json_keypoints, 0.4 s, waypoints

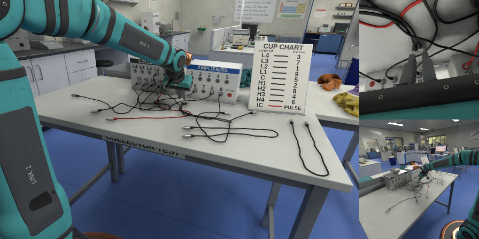R 688 -131 49, 57 -4 -82, 7 100 0, 13. Camera -182 -386 364, 86 26 -43, 30 -95 3
{"arm": {"points": [619.6, -127.1, 147.4, 687.2, -147.7, 49.1, 689.3, -115.2, 49.1]}}

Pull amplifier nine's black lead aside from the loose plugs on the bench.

{"arm": {"points": [637.2, -123.1, 128.1, 695.8, -143.4, 24.1, 698.0, -110.9, 24.1]}}
